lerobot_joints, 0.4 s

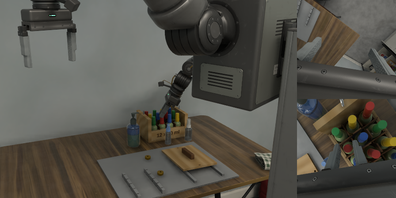R joints 71 36 -108 59 -28 10 -106, 670 -319 883, 36 34 -87, 70 -71 1, 29. L joints -7 136 11 125 -60 36 142, 368 445 1300, 0 0 -100, 0 100 0, 110. Torso joints 890. Base. Camera -358 850 1441, 66 -69 -29, -72 -69 0
{"right_j1.pos": 70.7, "right_j2.pos": 36.0, "right_j3.pos": -108.3, "right_j4.pos": 58.6, "right_j5.pos": -28.1, "right_j6.pos": 10.2, "right_j7.pos": -106.4, "right_grip.pos": 26, "left_j1.pos": -7.0, "left_j2.pos": 135.9, "left_j3.pos": 10.8, "left_j4.pos": 124.7, "left_j5.pos": -60.5, "left_j6.pos": 36.2, "left_j7.pos": 142.1, "left_grip.pos": 100, "t1.pos": 890.0, "forward.pos": 0.0, "left.pos": 0.0, "turn_left.pos": 0.0}

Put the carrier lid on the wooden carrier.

{"right_j1.pos": 78.8, "right_j2.pos": 45.3, "right_j3.pos": -105.3, "right_j4.pos": 80.6, "right_j5.pos": -39.0, "right_j6.pos": -3.3, "right_j7.pos": -93.1, "right_grip.pos": 26, "left_j1.pos": -7.0, "left_j2.pos": 135.9, "left_j3.pos": 10.8, "left_j4.pos": 124.7, "left_j5.pos": -60.5, "left_j6.pos": 36.3, "left_j7.pos": 142.1, "left_grip.pos": 100, "t1.pos": 889.9, "forward.pos": 0.0, "left.pos": 0.0, "turn_left.pos": 0.0}
